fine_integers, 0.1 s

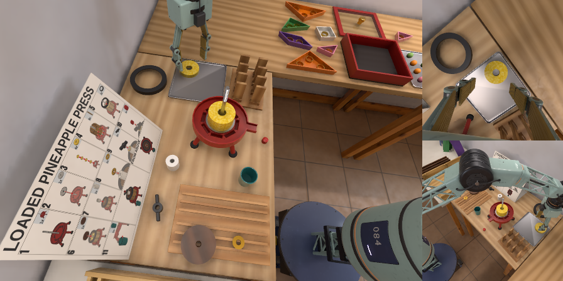R 856 -568 94, -2 2 -100, -71 -71 0, 104. Base. Camera 746 74 680, -2 -45 -89, -99 -12 8
85584,-56791,9409,-28911,11986,443,10432,0,0,0

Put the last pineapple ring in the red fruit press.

87014,-59361,7709,-29012,12037,44,10434,-8,-1,1
